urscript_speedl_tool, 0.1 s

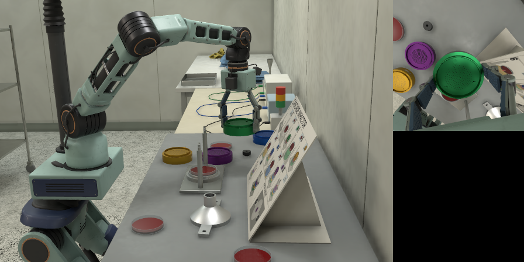R 125 422 1495, 2 100 0, 79 -2 -61, 107. Base. Camera 1442, -1 28 96, 100 4 0

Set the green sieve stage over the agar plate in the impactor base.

speedl(in_tool([-0.230, -0.045, 0.047, -0.02, -0.01, -0.11]), a=5)
rq_move(74)
set_base([0.000, 0.000, 0.00])
